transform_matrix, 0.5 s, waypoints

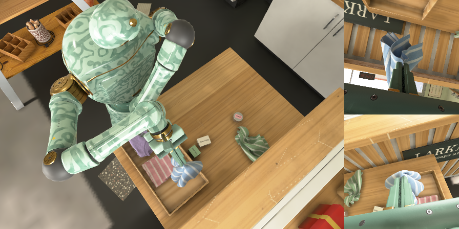R 606 -123 312, 74 -8 -67, -12 -99 -1, 2. L 558 -112 236, 92 -11 -37, 12 99 1, 2. Base. Camera 648 -203 1011, -25 24 -94, 71 71 -1
right matrix: 0.666 -0.119 0.736 0.606 -0.084 -0.993 -0.085 -0.123 0.741 -0.005 -0.671 0.312; gripper: 0.002
left matrix: -0.363 0.123 0.924 0.558 0.052 0.992 -0.112 -0.112 -0.930 0.007 -0.367 0.236; gripper: 0.002
base: 0.000 0.000 0.000

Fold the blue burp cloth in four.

right matrix: 0.758 -0.119 0.642 0.604 -0.091 -0.993 -0.077 -0.119 0.646 0.000 -0.763 0.315; gripper: 0.001
left matrix: -0.485 0.117 0.867 0.552 0.067 0.993 -0.096 -0.108 -0.872 0.011 -0.489 0.246; gripper: 0.001
